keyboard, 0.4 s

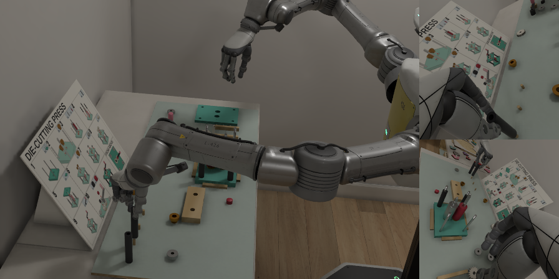R 123 725 1613, -1 100 0, -71 0 -71, 29, tips 15 28 135, 25 73 136, 7 74 135, -11 44 71. L -141 841 1057, 0 100 0, 57 0 -82, 4, tips 16 -36 134, 17 -64 136, 7 -48 70, -11 -45 61. Base. Camera 958, 3 51 86, 100 -5 0

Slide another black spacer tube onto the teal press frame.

L> d28 r27 w64 x4 thumb 0 -3 -1 index 1 3 -1 ring 0 -1 0
